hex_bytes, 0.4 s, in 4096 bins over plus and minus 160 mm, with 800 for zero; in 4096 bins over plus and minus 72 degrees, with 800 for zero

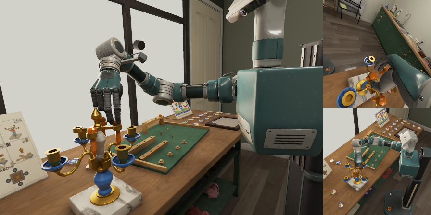R -135 118 494, 2 100 -1, 8 -1 -100, 37, tips 15 21 124, 24 73 125, 6 73 125, -10 41 65, -21 40 59. Base. Camera 399, -1 19 98, 100 4 0

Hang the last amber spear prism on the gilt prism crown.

6E858955F7F87FF8EB9CC8008008008008008008008008008008008007F67F1805800800800
